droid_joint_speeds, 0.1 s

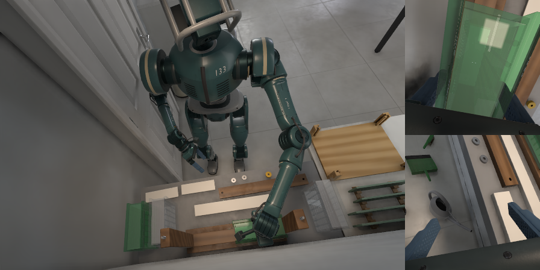R joints -27 18 -18 121 -144 50 -91, 294 -73 45, 42 60 -68, 83 5 56, 110. L joints 72 19 -70 48 -111 88 -54, 615 185 174, 0 -2 -100, -99 -17 0, 80. Torso joints 489. Base. Camera 679 112 1076, -47 -16 -87, -5 99 -16

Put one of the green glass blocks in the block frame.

[0.01, 0.00, 0.00, 0.00, 0.00, 0.01, 0.00, 0.00, 0.01, -0.03, 0.00, -0.06, 0.00, -0.01, -0.03, 0.39, 0.000, 0.000, 0.000, 0.00]
